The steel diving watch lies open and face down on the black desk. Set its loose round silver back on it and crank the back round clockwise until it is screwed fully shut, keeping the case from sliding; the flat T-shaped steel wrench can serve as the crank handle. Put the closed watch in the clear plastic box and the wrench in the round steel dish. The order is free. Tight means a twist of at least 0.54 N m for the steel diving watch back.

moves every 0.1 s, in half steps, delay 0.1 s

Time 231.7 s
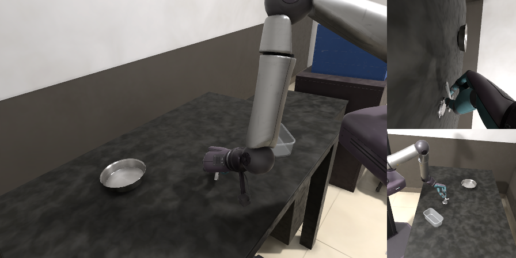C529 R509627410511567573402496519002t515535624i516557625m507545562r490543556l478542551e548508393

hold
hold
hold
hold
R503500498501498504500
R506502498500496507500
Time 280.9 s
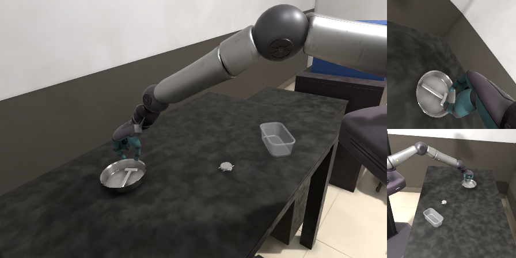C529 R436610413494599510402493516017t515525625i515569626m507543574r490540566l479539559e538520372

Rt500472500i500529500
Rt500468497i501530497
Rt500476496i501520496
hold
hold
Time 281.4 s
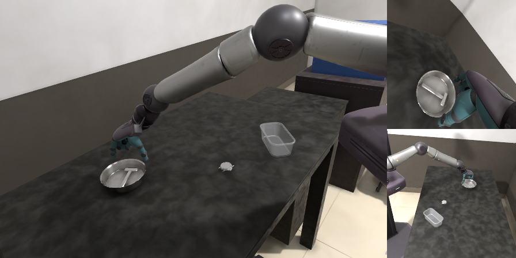C529 R436610413494599510402493516071t515488623i515605624m507543574r490540566l479539559e538520372

hold
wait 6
R524494503501502504500t501511502i500491502e507476495
R545492505501504509500t501517500i500482497
R553494506502504513500t500517497
R550498504503502515500t500513491i500486488
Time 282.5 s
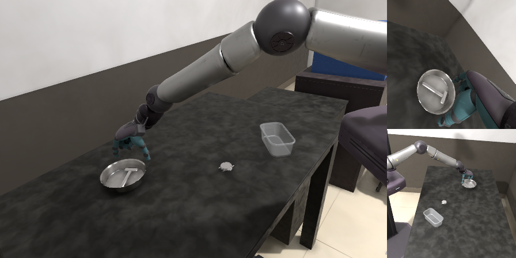C529 R440610413491599511402489517052t515500624i515591624m507543574r490540566l479539559e541512373

R548510505503502515500t500512484i500495492
R543504502504502517500t500507488i500496492
R542500500504502517500t500504492i500497493
R535490497503500518500t499501501i500496498r500501499e563510641
R540490498502500523500t500501499i500498497r500501500e569530640
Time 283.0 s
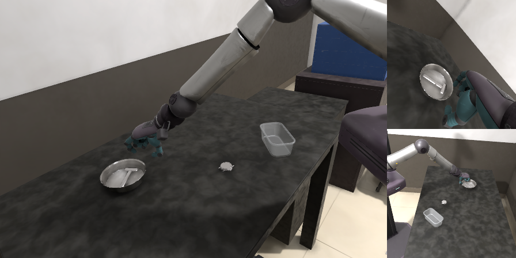C529 R450611414480597514404477519032t516514608i515580610m507543574r490540566l479539559e553506401

R552492500503502532500e581554646
R562492500504502541500
R566492500505504545500
R582494501504504547500
R611498505502508540500
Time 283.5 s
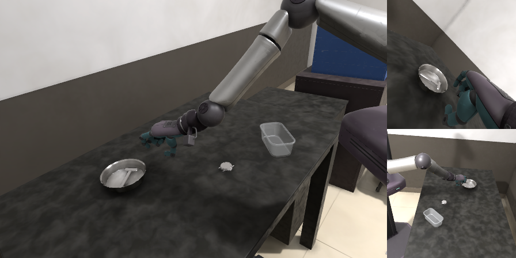C529 R461609415456588519414453519031t516515608i516579608m507543574r491541566l479539559e572519429

R638502508499512530500e596546574
R651506508498514518500
R651512508496516498500
R642520510494520467500
R629532512493522441500
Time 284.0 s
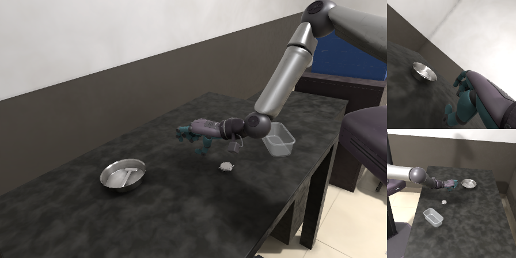C529 R490609418446581524424441527031t516515608i516579608m507543574r491541566l479539559e590521439

R610544510493522421500e478380445
R589554508493520417500e448396427
R567562504494518426500e431428427
R544564500496514442500e428468440
R526560499497510461500e441502461
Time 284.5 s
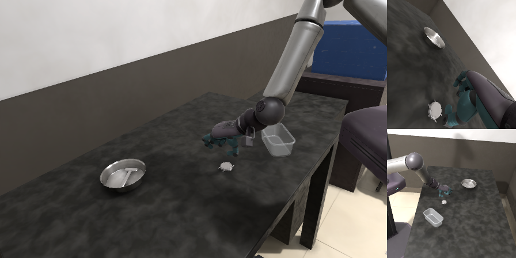C529 R512621420497597524410487541031t516515608i516579608m507543574r491541566l479539559e581502428

R514548500498506477500
R507528500
hold
hold
hold
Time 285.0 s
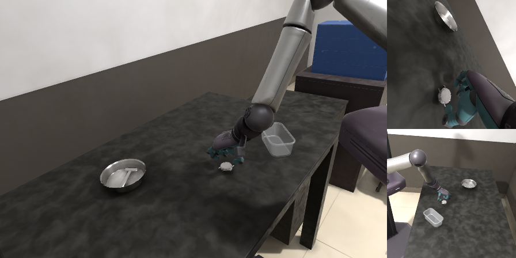C529 R515629420512597523411500545031t516515608i516579608m507543574r491541566l479539559e576504425

R502514499
R502530499503500500500
R503538498
R500534497
R502520496
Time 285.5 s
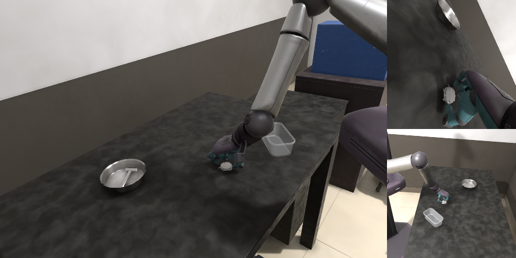C529 R515634420512596524411500545031t516515608i516579608m507543574r491541566l479539559e574510426

hold
R503502498
hold
Rt500499500
Rt501503499i501495500
Rt501504499
hold
Rt501505500i501495500
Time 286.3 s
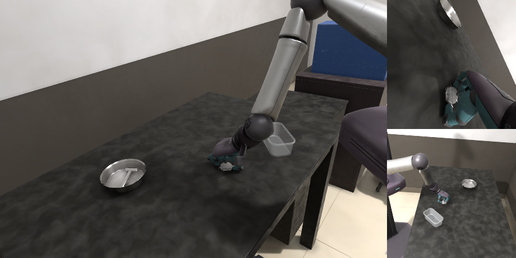C529 R515635420511596524411499545025t516519606i516575608m507543574r491541566l479539559e574511427

Ri500495500
Ri500495500
Rt499500499i500498499r500500499
Rt500504498i501495498m500500497r499500497l500501498
Rt500508498i501492497l501500497
